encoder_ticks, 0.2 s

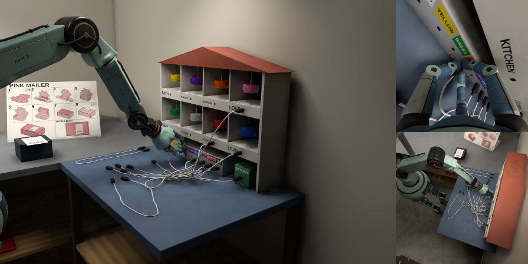R joints -12 55 86 33 -20 36, 718 118 44, 76 -1 -64, 31 -87 39, 8, tips 0 -11 147, 9 4 146, -14 6 144. Torso joints 288. Base. Camera -17 -975 454, 58 78 -24, 80 -59 1
1910,2674,3029,2420,1817,2458,8,0,-11,147,9,4,146,-14,6,144,288,0,0,2048

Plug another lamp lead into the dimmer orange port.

1916,2683,3006,2405,1834,2459,11,0,4,139,26,18,151,1,-6,134,289,0,0,2048
